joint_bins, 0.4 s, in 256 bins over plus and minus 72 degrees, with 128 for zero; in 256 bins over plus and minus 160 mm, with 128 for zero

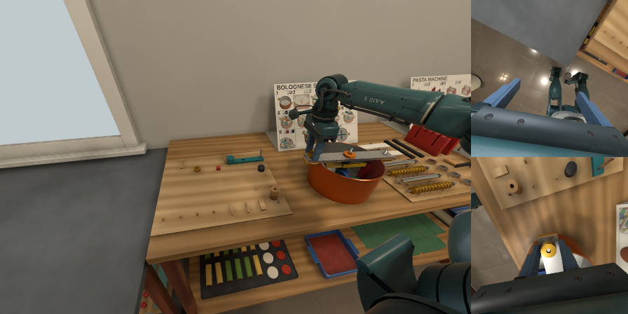R joints 112 72 -112 87 -83 90 -59, 453 -465 138, -1 0 -100, 96 -29 -1, 36. L joints 130 64 -89 125 -53 109 -113, 291 248 310, 0 0 -100, 0 -100 0, 110. Torso joints 335. Base. Head -24 36. Camera 109 -35 478, 74 -33 -59, -41 -91 0

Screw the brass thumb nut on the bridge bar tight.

128 128 128 128 128 128 50 39 128 128 128 128 128 128 128 255 128 128 128 128 128 128
